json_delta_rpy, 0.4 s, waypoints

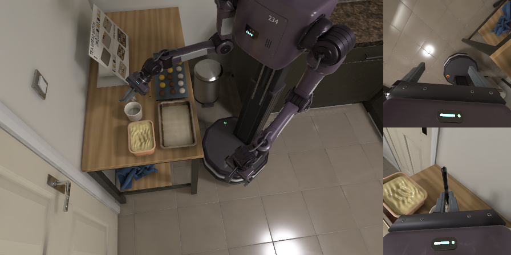R 557 -382 994, 83 -9 -55, 11 -94 32, 9. L 423 240 926, 0 0 -100, 0 -100 0, 110. Base. Camera 824 370 2014, -34 -35 -87, -73 68 1

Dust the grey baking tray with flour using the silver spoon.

{"right": {"position": {"x": 9.1, "y": -0.8, "z": 13.1}, "rotation": {"roll": 14.9, "pitch": -9.0, "yaw": 2.0}, "grip": 0.00}, "left": {"position": {"x": 0.3, "y": -0.1, "z": -0.1}}}
